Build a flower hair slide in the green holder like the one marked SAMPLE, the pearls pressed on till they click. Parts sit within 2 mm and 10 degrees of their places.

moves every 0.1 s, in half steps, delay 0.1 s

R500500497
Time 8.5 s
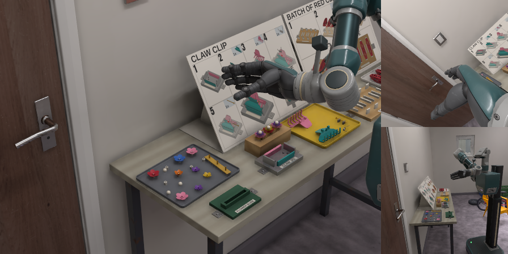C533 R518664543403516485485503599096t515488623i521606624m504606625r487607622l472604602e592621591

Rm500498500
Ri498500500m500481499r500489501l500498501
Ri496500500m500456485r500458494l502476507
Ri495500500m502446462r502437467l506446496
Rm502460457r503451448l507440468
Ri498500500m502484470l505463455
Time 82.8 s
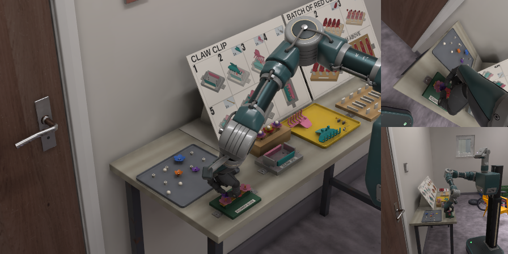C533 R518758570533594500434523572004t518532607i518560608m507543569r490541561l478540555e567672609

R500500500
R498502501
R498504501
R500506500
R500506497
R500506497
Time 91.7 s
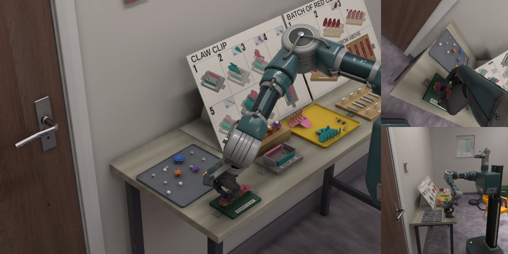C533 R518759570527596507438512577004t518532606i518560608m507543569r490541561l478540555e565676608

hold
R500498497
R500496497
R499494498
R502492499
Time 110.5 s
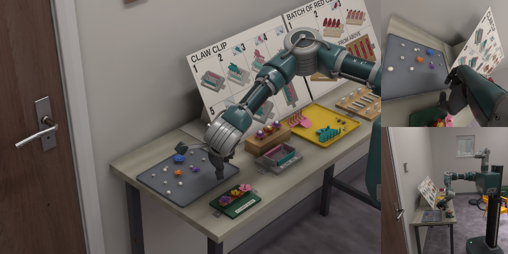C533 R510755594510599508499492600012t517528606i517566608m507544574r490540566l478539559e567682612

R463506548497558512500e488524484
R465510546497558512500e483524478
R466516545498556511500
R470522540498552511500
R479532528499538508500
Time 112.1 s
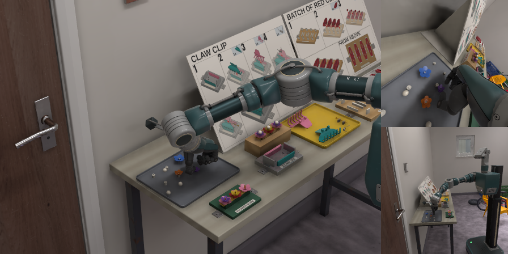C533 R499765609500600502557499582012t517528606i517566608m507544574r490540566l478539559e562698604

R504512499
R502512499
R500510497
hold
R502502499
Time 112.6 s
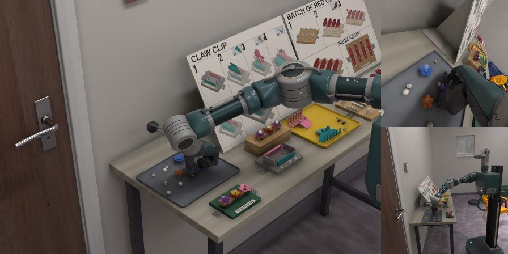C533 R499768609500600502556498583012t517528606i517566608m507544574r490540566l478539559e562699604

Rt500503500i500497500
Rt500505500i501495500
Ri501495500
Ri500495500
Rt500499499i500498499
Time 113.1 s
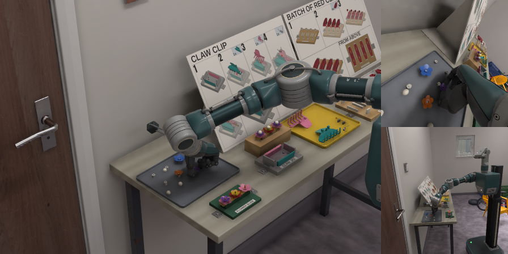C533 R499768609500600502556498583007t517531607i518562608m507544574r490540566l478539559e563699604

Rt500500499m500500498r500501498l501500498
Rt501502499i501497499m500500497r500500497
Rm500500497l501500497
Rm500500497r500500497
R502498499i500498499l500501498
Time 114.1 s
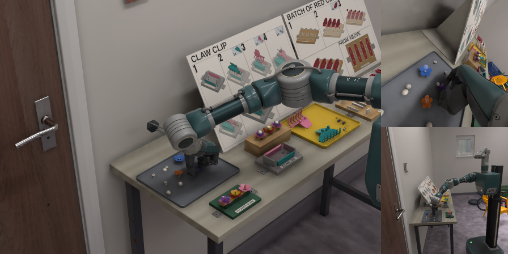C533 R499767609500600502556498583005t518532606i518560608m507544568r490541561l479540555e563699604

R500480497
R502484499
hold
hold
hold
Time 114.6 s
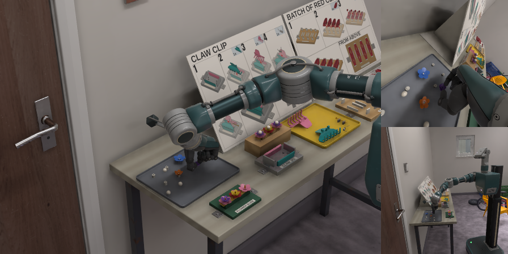C533 R499763609500600502556499583005t518532606i518560608m507544568r490541561l479540555e563697605

R504484495502496499500
R510470490502490499500
R522460479502474496500
R536462468504458495500
R544472462505446494500e528460541
R549482459504442492500
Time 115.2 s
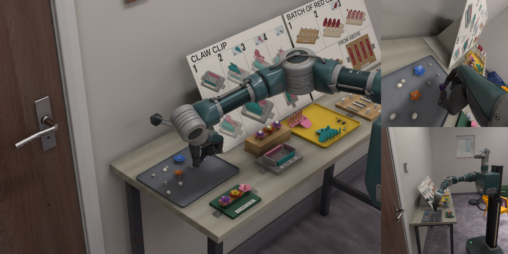C533 R503756605502600504541496591005t518532606i518560608m507544568r490541561l479540555e566692611

R548490457504440492500
R549494456502440493500
R549496456502440493500
R549498456504440492500e520476520
R549500456505440494500e519474518
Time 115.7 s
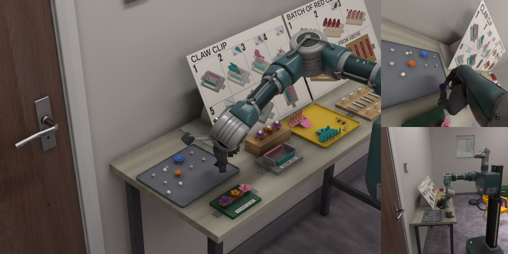C533 R517754594504599510483491598005t518532606i518560608m507544568r490541561l479540555e574683620

R549500456505440494500e519472516
R548500457504442492500
R544502462504446492500
R533508470502460496500
R523516480500474497500i501496498
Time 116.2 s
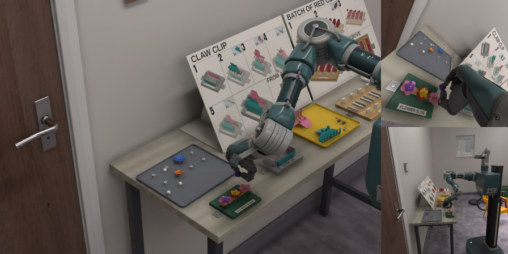C533 R528754585504599516439489579005t518532606i518560608m507544568r490541561l479540555e578678623

R510516487500488497500
R504512495
R500508497500500500500
R500504497
R500502497
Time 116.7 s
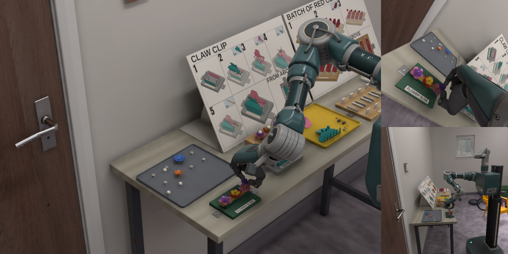C533 R531758582503598517430490571005t518532606i518560608m507544568r490541561l479540555e579680624

hold
hold
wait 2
R500502497
R499506498
R500508500
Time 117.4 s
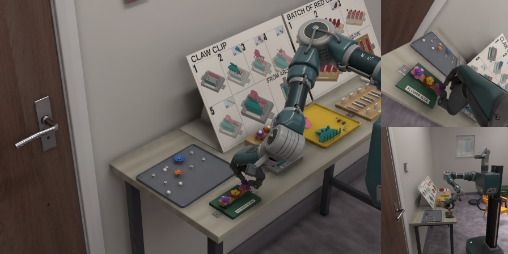C533 R531759582503598517430490571005t518532606i518560608m507544568r490541561l479540555e578680624

R502506499
hold
R500502497
hold
hold
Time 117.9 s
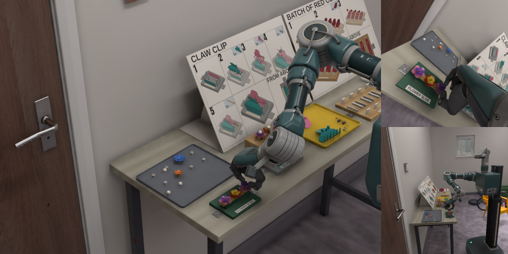C533 R531760583503598517430490571005t518532606i518560608m507544568r490541561l479540555e578681624

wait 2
R500500497500502500500
R500502497500504500500
R500504497500506500500
R500504497500506500500
R502504496
R502502496502504499500
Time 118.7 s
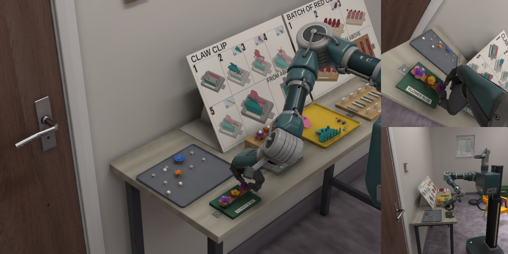C533 R531760582504599517433490574005t518532606i518560608m507544568r490541561l479540555e578682624

R500502497
hold
hold
hold
Rt500501500i500498499
Rt499500500i500499500
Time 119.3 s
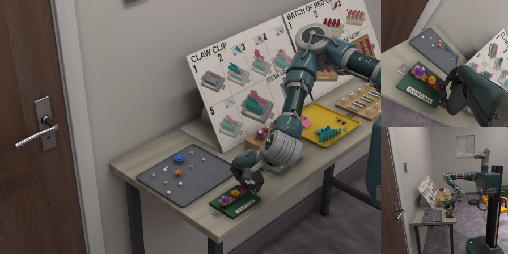C533 R531761582505598517434490575005t518532606i518560608m507544568r490541561l479540555e577683623

Rt500499500i500501500
Rt500498500i500502500
Rt501497500i500503500
Rt500497500i499505500m500500502r500500502l500500502
Rm500500504r500499503l500499502
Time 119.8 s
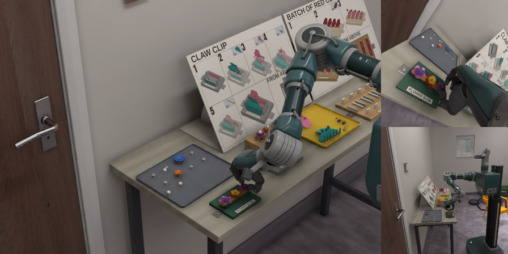C533 R531761582505598517434490575009t518530607i518563608m507544568r490541561l479540555e577683623

Rm500500505l500499503
R500496497i500500499r500500502
R500492497r500500502
R500486497m499500501r500500502l501500501e502486503
R502482499e503486500
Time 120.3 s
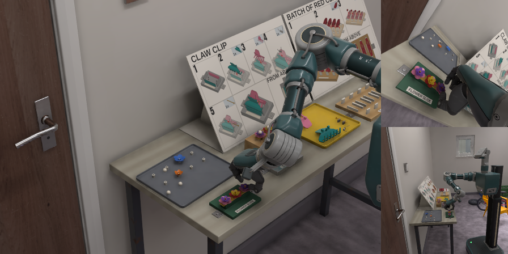C533 R531760582505598517434490575011t517528606i517565608m507544573r490540565l478539559e577681623

R493480498498500501500t500502500i500499500e503484500
R479480498t500503499i500498499m500500498r500501498l500500499
R451480501497498502500t500501500i500499500m500500501r500501500l500500501
R421490501494498502500t500502499i500498499m500500499r500500499l500500499
R400498503491498504500m500500498r500500498l500500498
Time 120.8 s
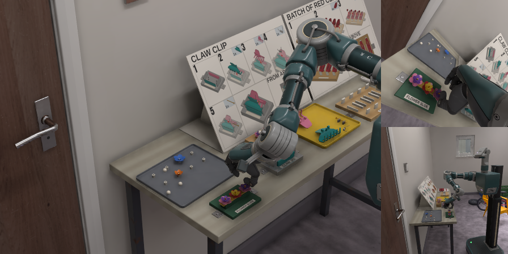C533 R524755583503599515434491574009t517530606i518564607m506544573r490541565l479539559e576679622

R390500503491498504500t500500501i500500501m500500501r500500501l500500501e475510476
R388500504491498504500t500499501r500500502e470512470
R388500504491498504500e472514469
R391508504489498506500e468528464
R394516505489498506500e467530460
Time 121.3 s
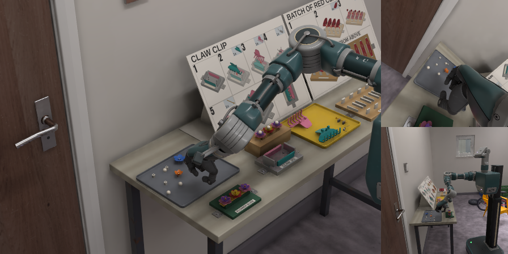C533 R495756584501600506433496574008t517531607i518564608m506543574r490540566l478539560e569683615

R414526502e467534460
R447536499496500505500
R476534498498500504500
R494528499
R499514498
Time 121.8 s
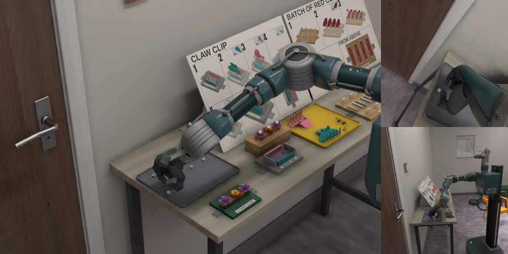C533 R479762585499600501433498574008t517531607i518564608m506543574r490540566l478539560e564690608

R500506497
hold
R502502496
hold
hold
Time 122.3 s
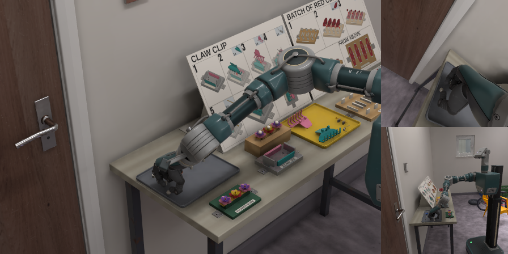C533 R479764585498600501432498574008t517531607i518564608m506543574r490540566l478539560e564691608

hold
R500506500
R501512502
R501516502
R502516499
R500512497
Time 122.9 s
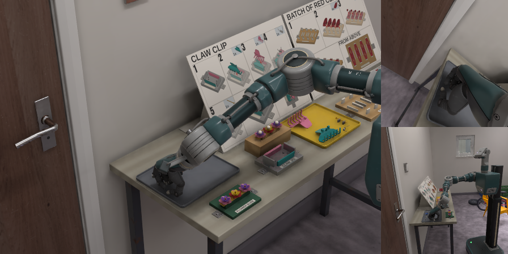C533 R479767585498600501432498574008t517531607i518564608m506543574r490540566l478539560e564693608

R500506497
R502502499500502500500
R502502499
hold
Ri500499500
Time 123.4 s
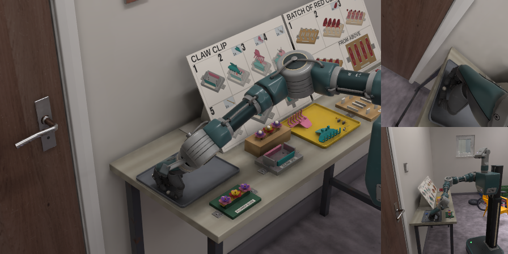C533 R479768585498600501433498574008t517530607i518564608m506543574r490540566l478539560e564694607

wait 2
R502500499
R502498499500498497500t500503500i500497500
Rt500505500i500495500
R502498499
Ri501495500
Ri501495500
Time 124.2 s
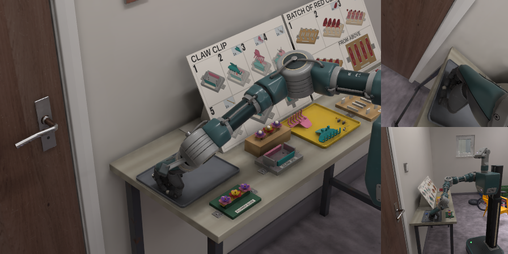C533 R479768586499600501432499574002t517535607i518560608m506543574r490540566l478539560e564694607

Rt500501500i501495500
Rt500499499i500499499l501500499
Rt501500498i500499498m500500498r500500498l501500498
Rt501502498i500498498m500500497r500500497l501500497
Rt500503499m500500497r500500497
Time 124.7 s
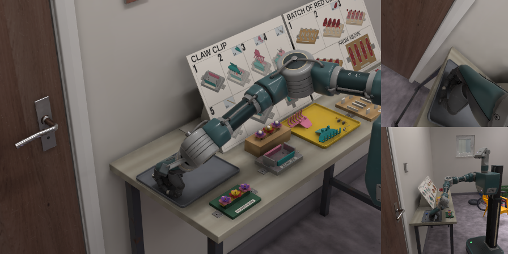C533 R479768586499600501432499574001t518534606i519556607m506544573r490540565l479539559e564694607

Ri500498500m500500497r500500497l500500498
Rm500500497l500501498
R502496499r500501498
R502494499
R502490499
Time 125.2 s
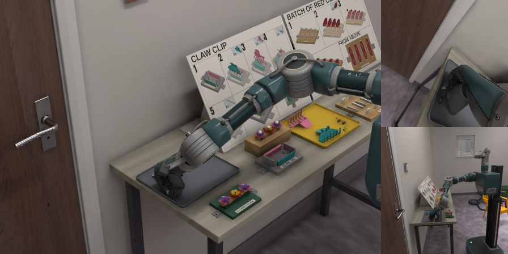C533 R479768586499600501432499574000t517535606i519556608m506544569r490541561l479540555e564694607

R500484497
R500478497
R500480497e500482500
R502484499e500486500
hold
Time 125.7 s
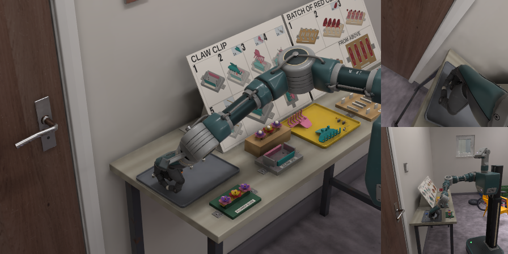C533 R479764586499600501432499574000t517535606i519556608m506544569r490541561l479540555e564691608

hold
hold
R500498497
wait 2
R503486498
R511474494501504502500
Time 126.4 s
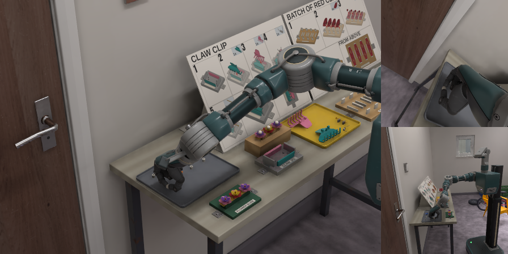C533 R479763586499600501432499574000t517535606i519556608m506544569r490541561l479540555e564690608

R532464486501508502500
R555462474500514500500
R575470467500518500500e512476516
R586482461500520500500e507482510
R592494459502522499500e505492506
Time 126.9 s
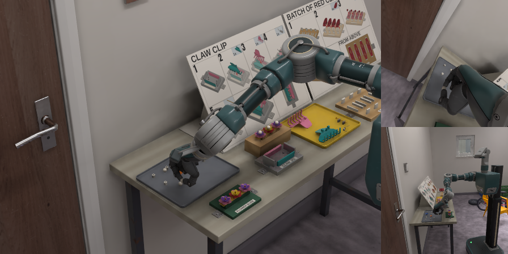C533 R494755579498600502442497581000t517535606i519556608m506544569r490541561l479540555e567684612

R592498459499524498500e505498506
R587502460499522498500e501502502
R580504463500520500500e498506497
R558508471502514499500
R537516480500510497500
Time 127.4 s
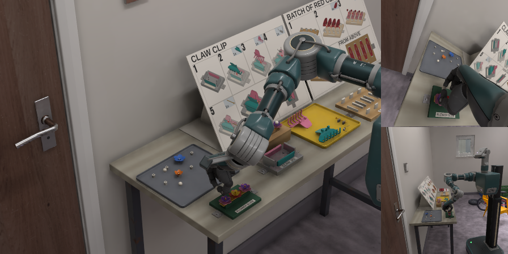C533 R513755570497600502456497590000t517535606i519556608m506544569r490541561l479540555e568684613

R517518490
R506514495
R502508499t501502500i501497499
R502504499
hold
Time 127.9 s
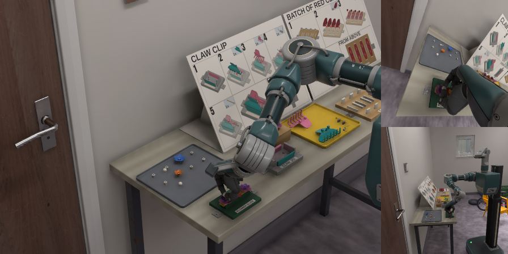C533 R516759569499600502459498591000t518535606i519556608m506544569r490541561l479540555e567687612

hold
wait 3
R502500499
R502502499
R503504500
R502506499
